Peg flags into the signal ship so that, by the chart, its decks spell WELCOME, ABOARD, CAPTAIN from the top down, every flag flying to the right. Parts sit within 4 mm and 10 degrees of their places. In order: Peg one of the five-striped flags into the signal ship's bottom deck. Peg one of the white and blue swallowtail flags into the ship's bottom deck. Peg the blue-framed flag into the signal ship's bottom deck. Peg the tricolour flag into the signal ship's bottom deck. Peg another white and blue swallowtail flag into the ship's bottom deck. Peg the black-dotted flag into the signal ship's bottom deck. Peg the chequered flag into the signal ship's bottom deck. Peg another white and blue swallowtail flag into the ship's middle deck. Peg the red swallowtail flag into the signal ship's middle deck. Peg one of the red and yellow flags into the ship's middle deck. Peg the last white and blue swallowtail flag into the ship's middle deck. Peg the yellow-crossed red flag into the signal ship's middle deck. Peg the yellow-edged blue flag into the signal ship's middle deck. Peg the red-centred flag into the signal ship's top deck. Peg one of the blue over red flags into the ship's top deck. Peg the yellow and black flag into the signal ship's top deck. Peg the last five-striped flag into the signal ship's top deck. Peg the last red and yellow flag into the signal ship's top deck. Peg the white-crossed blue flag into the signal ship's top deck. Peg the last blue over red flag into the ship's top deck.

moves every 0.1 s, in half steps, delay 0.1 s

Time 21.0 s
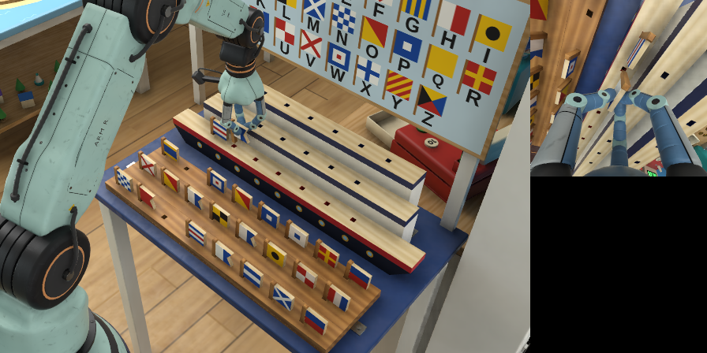C544 R491713510501600504567496574003t500487645i505506643m495506643e458604442

hold
hold
hold
R499502498501498502500
R499508498504498505500
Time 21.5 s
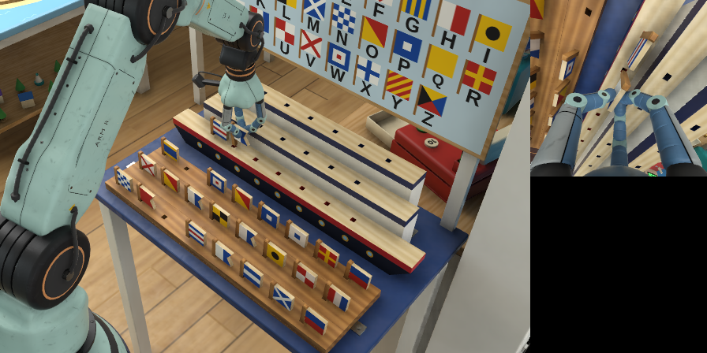C544 R491714510502600504567496574003t500487645i505506643m495506643e458604442

R502512499506498506500
R502510499
R500510500
R501510502
